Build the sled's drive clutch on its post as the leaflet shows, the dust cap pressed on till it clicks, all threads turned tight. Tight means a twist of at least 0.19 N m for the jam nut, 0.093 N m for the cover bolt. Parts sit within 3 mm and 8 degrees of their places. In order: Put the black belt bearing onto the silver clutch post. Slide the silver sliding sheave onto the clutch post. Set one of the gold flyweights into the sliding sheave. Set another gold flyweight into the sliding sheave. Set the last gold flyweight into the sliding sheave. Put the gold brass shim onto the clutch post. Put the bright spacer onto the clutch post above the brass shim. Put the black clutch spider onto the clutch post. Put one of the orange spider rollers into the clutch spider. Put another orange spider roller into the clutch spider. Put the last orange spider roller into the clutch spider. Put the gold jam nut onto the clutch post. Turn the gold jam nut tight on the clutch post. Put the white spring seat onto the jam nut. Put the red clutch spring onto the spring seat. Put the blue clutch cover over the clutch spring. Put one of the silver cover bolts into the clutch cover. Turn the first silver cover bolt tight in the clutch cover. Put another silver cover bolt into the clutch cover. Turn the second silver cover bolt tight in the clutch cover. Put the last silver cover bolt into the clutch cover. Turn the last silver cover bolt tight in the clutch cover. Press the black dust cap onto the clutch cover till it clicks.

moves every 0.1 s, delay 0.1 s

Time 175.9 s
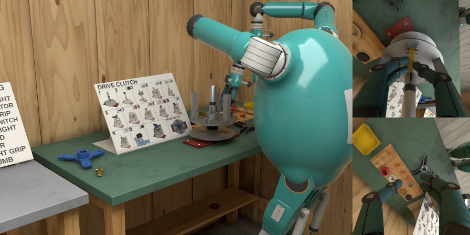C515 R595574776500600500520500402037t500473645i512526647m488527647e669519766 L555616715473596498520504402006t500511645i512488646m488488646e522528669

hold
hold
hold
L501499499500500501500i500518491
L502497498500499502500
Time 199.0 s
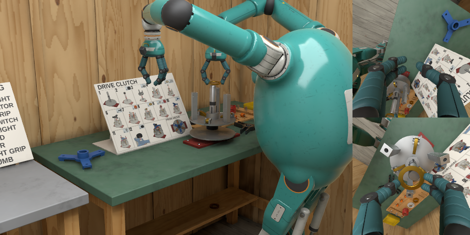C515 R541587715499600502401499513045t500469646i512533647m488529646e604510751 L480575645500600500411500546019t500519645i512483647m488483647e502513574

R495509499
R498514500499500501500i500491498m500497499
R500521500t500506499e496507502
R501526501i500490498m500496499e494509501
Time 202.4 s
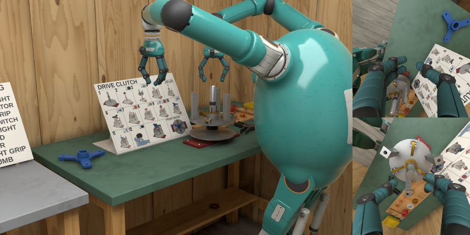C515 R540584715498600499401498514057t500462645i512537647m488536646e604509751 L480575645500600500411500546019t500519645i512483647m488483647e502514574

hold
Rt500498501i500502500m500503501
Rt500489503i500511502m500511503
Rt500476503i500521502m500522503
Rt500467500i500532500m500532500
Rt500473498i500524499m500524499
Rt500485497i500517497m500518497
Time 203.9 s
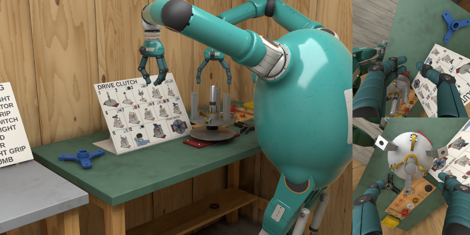C515 R541590724499600499401499515108t500436646i512562647m488562647e608513756 L480575645500600500411500546019t500519645i512483647m488483647e502514574

R508531546500501500500t500506500i500489500m500489500
R508533547501502500500t500506500i500488500m500488500
R508534546t500507500i500487496m500488497e511519513
R508536544501501499500t500508500i500488493m500488494e509519511
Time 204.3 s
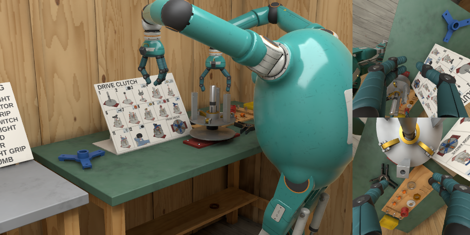C515 R545604744499600499401499517088t500444646i512548647m488549647e614523763 L480575645500600500411500546019t500519645i512483647m488483647e502514574

R507537542t500508500i500494496m500493496e506522510
R507541539500502500500t500508499i500496495m500495494e504525509
R506544536t500509495
R505544528501501500500t500509491
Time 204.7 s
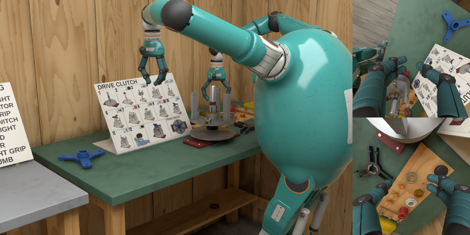C515 R548622763500600499402500519068t500453645i512538640m488538640e616534767 L480575645500600500411500546019t500519645i512483647m488483647e502514574

R504542518501501500500t500502500i500498498m500498498
R501533510t500499500i500501499m500500499
R500522504t500502499i500501500
R500511501t500506498i500498500m500498500
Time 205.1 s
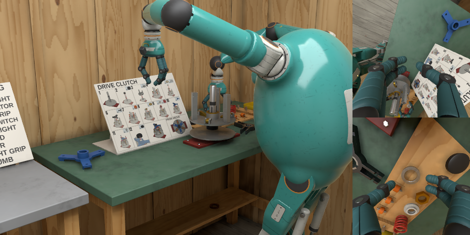C515 R549638770500600500402500520062t500458642i512537638m488537638e614544768 L480575645500600500411500546019t500519645i512483647m488483647e502514574

Rt500502497i500501500m500501500
Rt500500497
Rt500499497
R500501500t500501497i500500499m500500499
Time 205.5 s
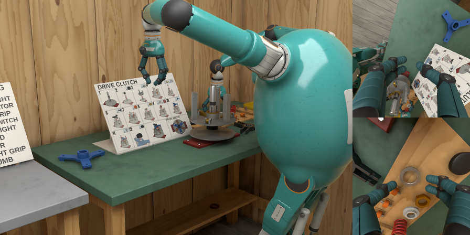C515 R549640770500600500402500520059t500461638i512537638m488537638e614544768 L480575645500600500411500546019t500519645i512483647m488483647e502514574

R501504500500501500500t500502500i500498500m500498500
R502510499t500501499i500499499m500499499e497503498
R502516500e495506498
R501518500
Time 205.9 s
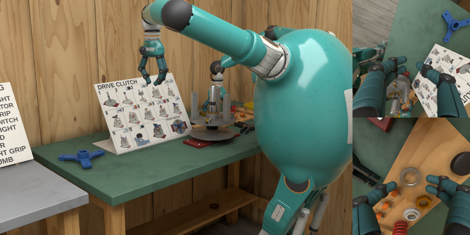C515 R550642770500600500402500521056t500463637i512536637m488536637e613545767 L480574645500600500411500546019t500519645i512483647m488483647e502513574

R501517499
R499510500
R500505500
Rt500499500
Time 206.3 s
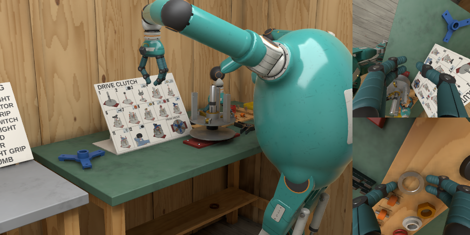C515 R550648770500600500402500521057t500463636i512536637m488536637e612549767 L480574645500600500411500546019t500519645i512483647m488483647e502514574

Rt500506495i500492494m500492494
Rt500511494i500488494m500488494
Ri500489495
Rt500502500i500503500m500503500
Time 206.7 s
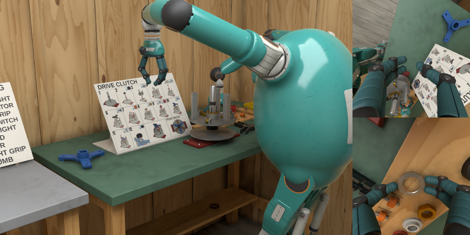C515 R550649770500600500402500521045t500467632i512530632m488530632e612549767 L480575645500600500411500546019t500519645i512483647m488483647e502514574

Rt500497503i500504501m500503501
hold
R500503500t500498502i500500499m500500499
R500505501t500501499
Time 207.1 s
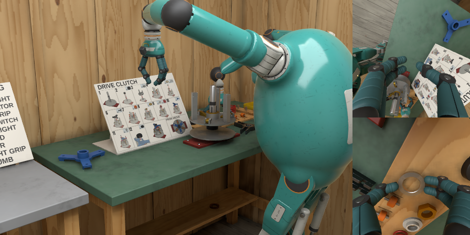C515 R550649770500600500402500521050t500465634i512533633m488532633e612549767 L480575645500600500411500546019t500519645i512483647m488483647e502514574

R500505500i500498498m500498498
R500505500
Rm500499499
Rt500501500
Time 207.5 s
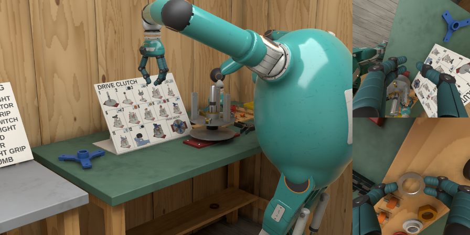C515 R550650770500600500402500521049t500466632i512531631m488531631e612550767 L480575645500600500411500546019t500519645i512483647m488483647e502514574

Rt500502499m500499499
Rt500505499i500497499m500497499
Rt500508498i500495498m500494498
Rt500509498i500493498m500493498
hold
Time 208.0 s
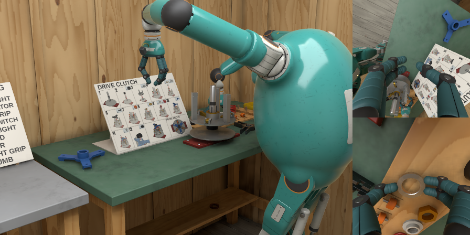C515 R550650770500600500402500521046t500467630i512530630m488530630e612550767 L480575645500600500411500546019t500519645i512483647m488483647e502514574

Rt500508498
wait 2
R499491500
R499478500
R499461499500501500500
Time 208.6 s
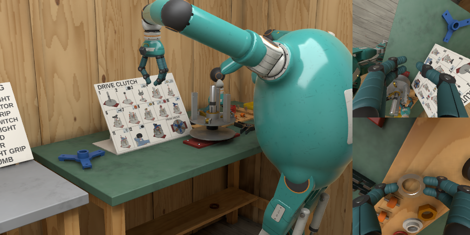C515 R550646770500600500402500521046t500467630i512530630m488530630e613547768 L480575645500600500411500546019t500519645i512483647m488483647e502514574

R500449496500502499500e509467501
R498442490500503500500e508463498
R497441484500504500500e507464496
R495442478500505499500e504466494
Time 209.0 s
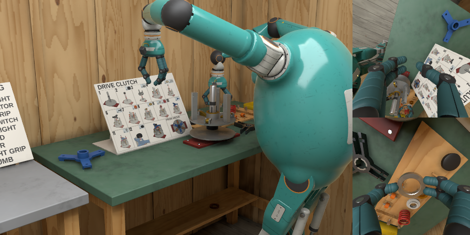C515 R549621766499600501403499525046t500467630i512530630m488530630e617532767 L480574645500600500411500546019t500519645i512483647m488483647e502513574

R495446472499505499500e500470492
R493449465500504499500e497471490
R491452460500504500500e493472487
R491461454500505499500e488476485
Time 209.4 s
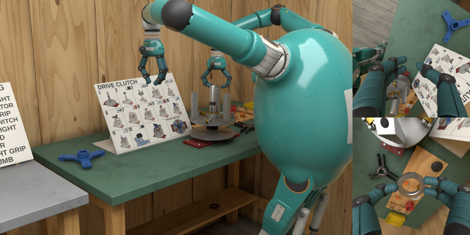C515 R546599751500600500405500532046t500467630i512530630m488530630e616519763 L480575645500600500411500546019t500519645i512483647m488483647e502514574

R489463450500505500500e485476482
R489471446500504499500e481480480
R489477444500504499500e477484478
R489488447500504500500e476488477
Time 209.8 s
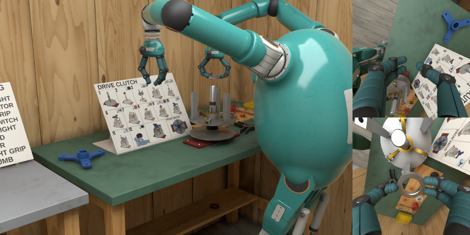C515 R542585727501600501408500538046t500467630i512530630m488530630e608510754 L480574645500600500411500546019t500519645i512483647m488483647e502514574

R490501453499504500500e476493479
R494510469499503500500
R497515485
R499509496
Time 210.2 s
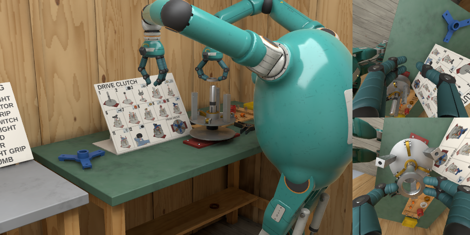C515 R539588713501600500409501542046t500467630i512530630m488530630e600509748 L480575645500600500411500546019t500519645i512483647m488483647e502514574

R500504500
hold
R500500500
R500500500500501500500
R501504500
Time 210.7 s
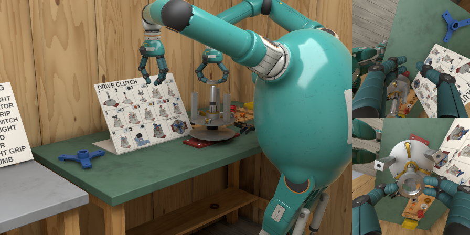C515 R539589712501600500409501542046t500467630i512530630m488530630e600509748 L480575645500600500411500546019t500519645i512483647m488483647e502514574

R502510499500500501500
R502518499
R501524500
R500527500
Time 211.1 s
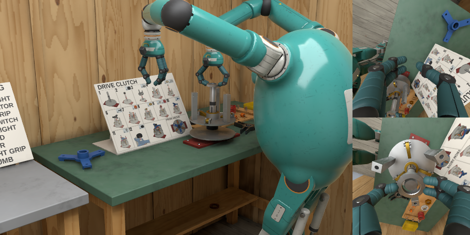C515 R539595712500600500410500543046t500467630i512530630m488530630e599512749 L480575645500600500411500546019t500519645i512483647m488483647e502514574

R500529500i500493497m500493498
R500529500e492511499
R500527500
R500519500
